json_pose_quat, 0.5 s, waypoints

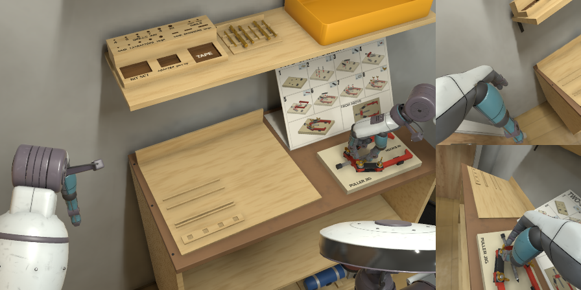R 628 -346 88, 0 -1 -100, 66 75 -1, 6, tips 22 39 153, 24 77 155, 9 54 93. L 643 495 317, 0 0 -100, -100 0 0, 119, tips 22 14 152, 30 -130 154, 6 -130 154. Base. Camera -136 444 1195, 64 -26 -72, -40 -92 -2
{"right": {"position": [0.628, -0.346, 0.088], "rotation": [0.001, 0.353, 0.936, -0.006], "gripper": 0.006, "thumb": [0.022, 0.039, 0.153], "index": [0.024, 0.077, 0.155], "middle": [0.009, 0.054, 0.093]}, "left": {"position": [0.643, 0.495, 0.317], "rotation": [0.001, 0.708, -0.707, -0.001], "gripper": 0.119, "thumb": [0.022, 0.014, 0.152], "index": [0.030, -0.130, 0.154], "middle": [0.006, -0.130, 0.154]}, "base": [0.000, 0.000, 0.000]}

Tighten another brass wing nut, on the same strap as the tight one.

{"right": {"position": [0.628, -0.347, 0.088], "rotation": [-0.004, -0.104, 0.995, -0.002], "index": [0.024, 0.078, 0.155]}, "left": {"position": [0.644, 0.495, 0.317]}}
